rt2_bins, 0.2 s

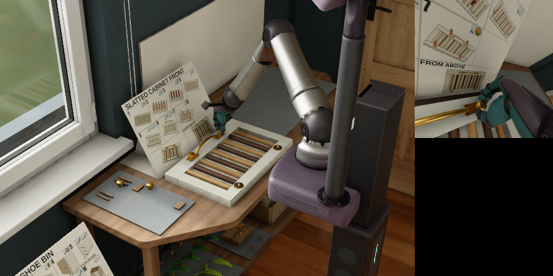R 596 -282 54, 1 1 -100, 77 -63 0, 18, tips 14 27 124, 23 60 125, 6 60 125, -10 41 58, -21 40 52. Base. Camera -540 1453 1382, 47 -69 -55, -83 -56 -1

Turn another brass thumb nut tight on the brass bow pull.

0 129 128 128 129 127 51 245 128 128 128 128 128 128 128 128 128 127 129 128 128 128 128 128 128 128
